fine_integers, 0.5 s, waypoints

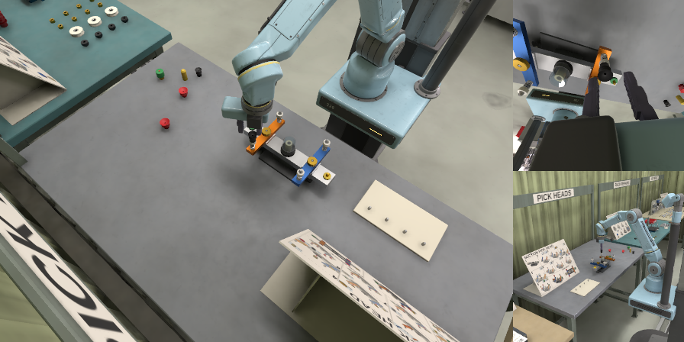R 574 -71 152, -1 0 -100, 50 -87 0, 33. Base. Camera 951 228 775, -40 -31 -86, -63 78 1
57392,-7087,15227,30334,8095,-138,3321,0,0,0

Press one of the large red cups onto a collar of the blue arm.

59211,-15017,14643,30312,8089,-116,4155,-2,11,3
